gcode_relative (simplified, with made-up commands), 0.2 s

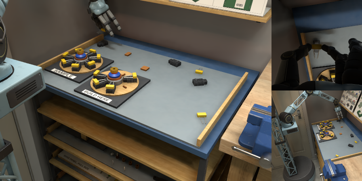R 940 157 119, 25 -8 -96, -30 -95 0, 32, tips 0 -29 176, 30 107 170, 0 26 178, -30 107 170. Camera -413 -760 718, 75 39 -54, 46 -89 0

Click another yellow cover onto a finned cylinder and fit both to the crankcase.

G91 G1 X0.0 Y-0.5 Z-17.0 A0.0 B0.0 C0.0 S16.5
